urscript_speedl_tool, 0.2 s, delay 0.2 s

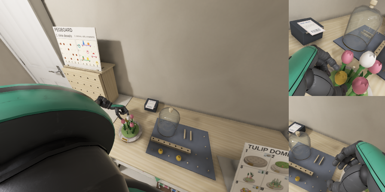R 400 237 117, -40 91 12, 29 1 96, 30, tips 15 24 125, 21 69 126, 4 70 125, -12 70 122, -28 72 109. L -152 587 479, 47 65 -60, -78 0 -62, 20, tips 15 -22 125, 15 -71 125, 6 -43 74, -10 -40 66, -21 -39 59. Base. Head 42 38. Camera 716, 0 62 79, 100 0 0

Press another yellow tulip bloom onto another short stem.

speedl(in_tool([0.000, 0.000, 0.000, 0.00, 0.00, 0.00]), a=5) # right
rq_move(175) # right
set_thumb([0.000, 0.000, 0.000]) # right
set_index([0.000, 0.000, 0.000]) # right
set_middle([0.000, 0.000, 0.000]) # right
set_ring([0.000, 0.000, 0.000]) # right
set_little([0.000, 0.000, 0.000]) # right
speedl(in_tool([0.029, 0.007, -0.038, 0.06, 0.00, -0.04]), a=5) # left
rq_move(196) # left
set_thumb([0.001, 0.009, 0.000]) # left
set_index([0.000, 0.000, 0.000]) # left
set_middle([0.000, 0.000, 0.000]) # left
set_ring([0.000, 0.000, 0.000]) # left
set_little([0.000, 0.000, 0.000]) # left
set_base([0.000, 0.000, 0.00])
set_head([0.00, 0.00])
